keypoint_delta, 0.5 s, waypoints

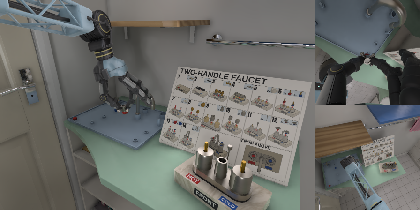R -131 283 657, 24 97 4, 97 -24 -3, 14, tips 0 -20 175, 30 96 176, 0 17 177, -30 99 175. Camera 1250, 0 40 92, 100 1 0

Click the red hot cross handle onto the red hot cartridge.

R653468372489500495463511495t500528486i500501499m500458475r500500500
